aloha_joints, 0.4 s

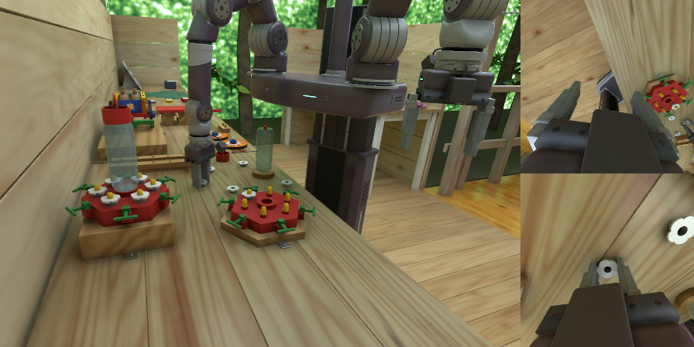R joints 1 27 79 70 -3 4 71, 327 -191 16, 0 0 -100, -93 -37 0, 36. L joints 53 21 3 133 1 23 -19, 236 424 266, 1 0 -100, 57 -82 0, 94. Torso joints 823. Base. Camera 819 589 405, -64 -67 -37, -73 68 4
[0.932, 0.366, 0.045, 2.327, 0.012, 0.393, -0.335, 1.00, 0.009, 0.477, 1.386, 1.216, -0.055, 0.066, 1.237, 0.38, 0.823, 0.000, 0.000, 0.000]

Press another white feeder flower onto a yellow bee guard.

[0.932, 0.366, 0.045, 2.327, 0.012, 0.393, -0.335, 1.00, 0.011, 0.465, 1.380, 1.234, -0.001, 0.063, 1.175, 0.28, 0.823, 0.000, 0.000, 0.000]
